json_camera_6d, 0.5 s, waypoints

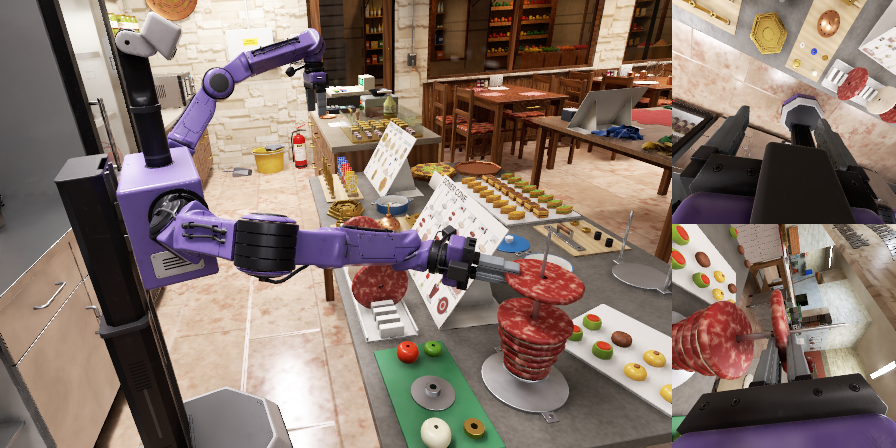R 335 94 787, 93 19 -32, 3 -89 -45, 14. L -67 -398 1431, 6 91 42, 39 37 -85, 94. Base. Camera 693, -6 -91 -42
{"right": {"position": [0.335, 0.094, 0.787], "rotation": [0.371, -0.413, 0.832, 0.030, -0.890, -0.455], "gripper": 0.014}, "left": {"position": [-0.067, -0.398, 1.431], "rotation": [0.921, -0.211, 0.328, 0.386, 0.368, -0.846], "gripper": 0.094}, "base": [0.000, 0.000, 0.000]}

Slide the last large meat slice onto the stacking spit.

{"right": {"position": [0.335, 0.145, 0.810], "rotation": [0.372, -0.411, 0.832, 0.037, -0.890, -0.455], "gripper": 0.000}, "left": {"position": [-0.067, -0.398, 1.431], "rotation": [0.921, -0.211, 0.329, 0.386, 0.367, -0.846], "gripper": 0.094}, "base": [0.000, 0.000, 0.000]}
